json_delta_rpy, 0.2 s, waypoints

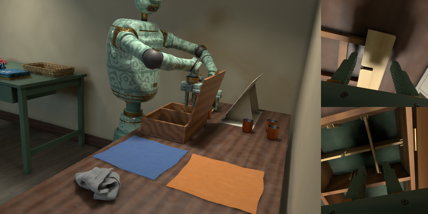R 429 -144 124, 0 0 -100, 100 -4 0, 30. L 472 205 30, 0 -1 -100, 100 -4 0, 61. Base. Camera 846 -1551 516, -37 89 -28, 91 40 7

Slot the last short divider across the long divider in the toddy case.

{"right": {"position": {"x": -0.4, "y": 0.7, "z": 9.2}, "rotation": {"roll": -0.1, "pitch": 0.6, "yaw": -0.3}, "grip": 0.30}, "left": {"position": {"x": -0.3, "y": -0.3, "z": -8.7}, "rotation": {"roll": -0.2, "pitch": -0.6, "yaw": -0.2}}}
